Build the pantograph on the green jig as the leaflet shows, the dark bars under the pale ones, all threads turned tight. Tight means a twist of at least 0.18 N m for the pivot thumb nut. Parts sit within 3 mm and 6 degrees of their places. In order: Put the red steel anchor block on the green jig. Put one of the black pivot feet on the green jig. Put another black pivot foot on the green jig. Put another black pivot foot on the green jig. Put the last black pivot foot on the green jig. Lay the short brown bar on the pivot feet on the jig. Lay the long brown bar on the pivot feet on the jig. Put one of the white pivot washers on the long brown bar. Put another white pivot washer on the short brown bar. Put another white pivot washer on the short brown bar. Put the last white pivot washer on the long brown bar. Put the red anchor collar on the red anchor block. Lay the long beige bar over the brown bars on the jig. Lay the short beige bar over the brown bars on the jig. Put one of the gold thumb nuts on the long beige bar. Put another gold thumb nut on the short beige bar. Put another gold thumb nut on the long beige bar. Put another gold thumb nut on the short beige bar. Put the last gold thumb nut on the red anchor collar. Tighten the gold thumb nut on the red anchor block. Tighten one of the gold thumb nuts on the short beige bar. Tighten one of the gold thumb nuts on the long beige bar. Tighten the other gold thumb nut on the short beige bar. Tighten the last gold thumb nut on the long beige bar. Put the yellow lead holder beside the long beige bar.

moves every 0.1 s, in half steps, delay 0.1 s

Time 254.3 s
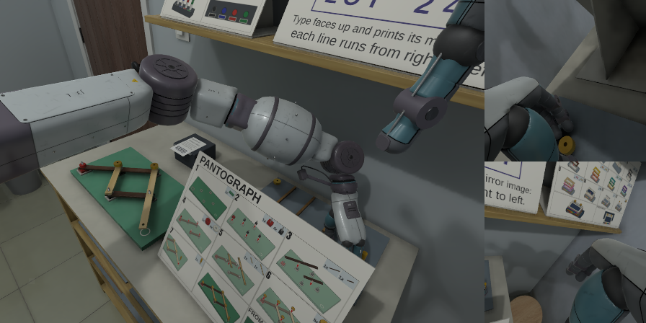C535 R549521296500600500600500507119t521486652i530630654m506630655e565496192 L570645358501600500476500597034t521469653i534414654m509415654e463553389

Lt500495500i500504500m500504500
Lt500496500i500504500m500504500
Lt500496500i500504500m500504500
Lt500496500i500505500m500504500
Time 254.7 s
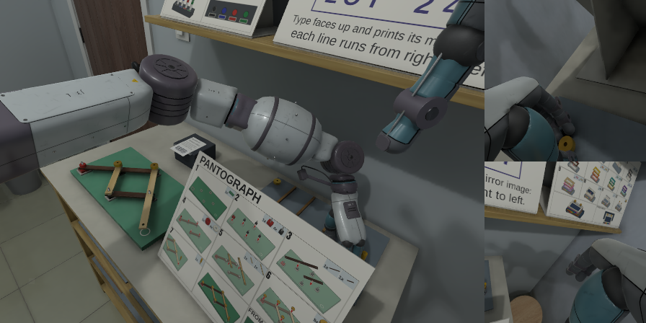C535 R549521296500600500600500507119t521486652i530630654m506630655e565496192 L570645358501600500476500597022t521463653i534420654m509420654e463553389

Lt500499500i500505500m500505500
Lt500501500i500505500m500499500
Lt500495498i499500499m500501499
Lt501490498i499501499m499502499
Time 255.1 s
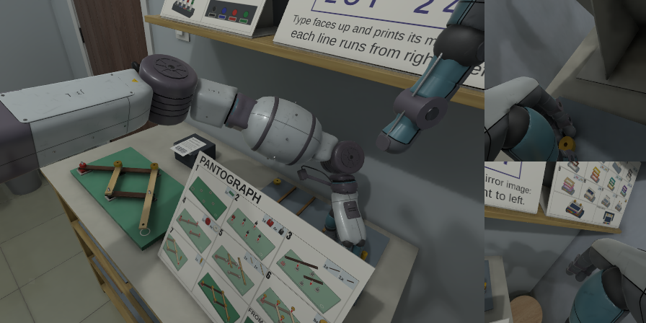C535 R549521296500600500600500507119t521486652i530630654m506630655e565496192 L570645358501600500476500597019t521463654i534425655m509422654e463553389

Lt501490498
Lt501493498i499503499m500503499
Lt500494498
hold
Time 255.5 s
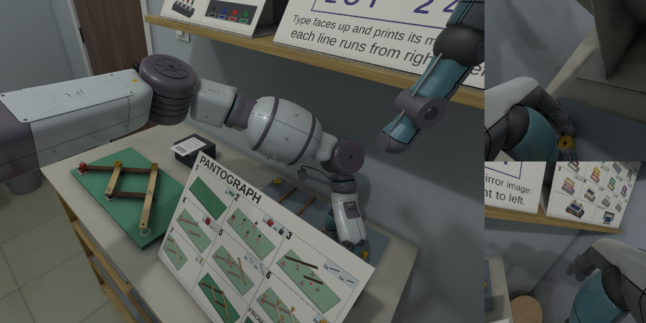C535 R549521296500600500600500507119t521486652i530630654m506630655e565496192 L570645358501600500476500597017t522460653i534422654m509422654e463553389

hold
L498484500
L495464505500498500500
L484446520500492500500e472466519
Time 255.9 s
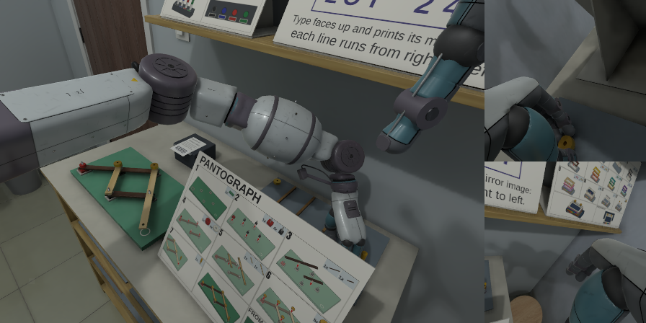C535 R549521296500600499600500507119t521486652i530630654m506630655e565496192 L570643358501600500476500597017t521460653i533423654m509422654e463553389

L466442539498486500500e449460530
L445442564498476500500e420458543
L426452579498468500500e392458549
L413460584500462500500t500492498i500504499m500505498e378464551
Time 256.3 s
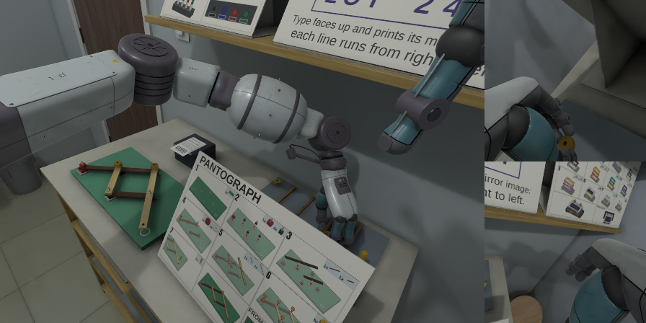C535 R549521296500600500600500507119t521486652i530630654m506630655e565496192 L562631367501600500463500593017t521460653i533423654m509422654e453545395

L408466581500460500500t501491498e369468545
L401474576498458500500i499505499e365472537
L399474570498456499500m499505498e359468528
L391482562498454500500e355472521
